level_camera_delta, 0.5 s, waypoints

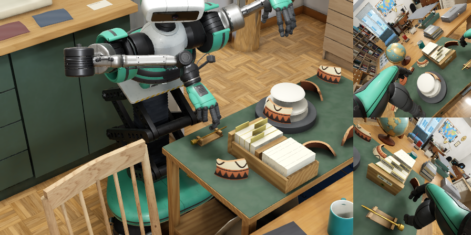R 81 1122 1583, 2 100 -2, 59 -3 -81, 42, tips 15 18 124, 24 75 126, 6 76 125, -10 40 65, -21 39 59. L 318 912 1848, 0 100 0, -46 0 89, 96, tips 15 12 123, 21 -106 124, 4 -106 125, -13 -107 122, -28 -104 102. Base. Camera 1235, -1 57 82, 100 2 0

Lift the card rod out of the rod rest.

R456538517502500503499t500500500i500500500m500500500r500500500l501500500 L500500500 B500500500
